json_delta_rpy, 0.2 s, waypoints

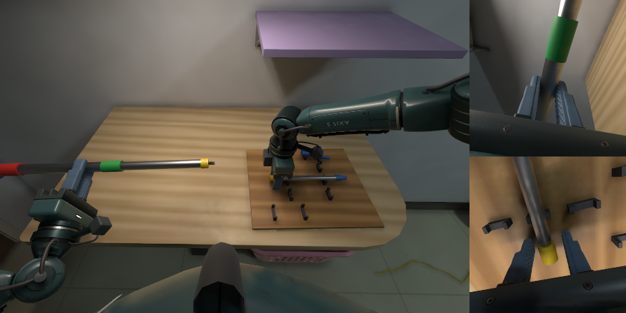R 498 -144 23, 1 0 -100, -100 4 -1, 38. L 429 303 179, 98 1 17, 17 1 -98, 21. Base. Head -3 46. Camera 110 -4 527, 70 -4 -72, -5 -100 0

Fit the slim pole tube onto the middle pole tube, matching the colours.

{"right": {"position": {"x": 0.2, "y": -0.1, "z": 0.1}, "grip": 0.02}, "left": {"position": {"x": -0.2, "y": -0.1, "z": 0.2}, "rotation": {"roll": 0.2, "pitch": -0.1, "yaw": 0.0}, "grip": 0.00}, "base": {"forward": 0.0, "left": -0.1, "turn_left": 0.0}}
